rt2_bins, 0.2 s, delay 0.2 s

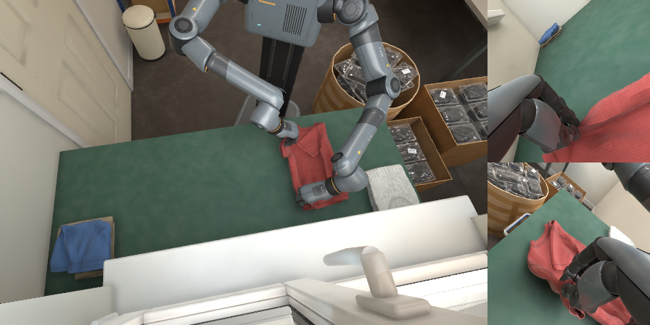R 452 140 105, 1 -4 -100, -44 90 -4, 0, tips 16 44 120, 24 57 124, 6 56 123, -13 53 121. L 640 274 41, 8 -12 -99, -56 81 -14, 0, tips 17 -35 123, 24 -49 124, 6 -46 123, -13 -47 121. Base. Camera 940 134 974, -36 -11 -93, -33 94 1

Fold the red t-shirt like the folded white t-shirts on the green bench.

0 121 142 129 125 126 130 255 128 128 128 128 128 128 128 128 128 128 128 128 126 133 129 121 125 126 255 128 128 128 128 128 128 128 128 128 128 128 128 128 128 128
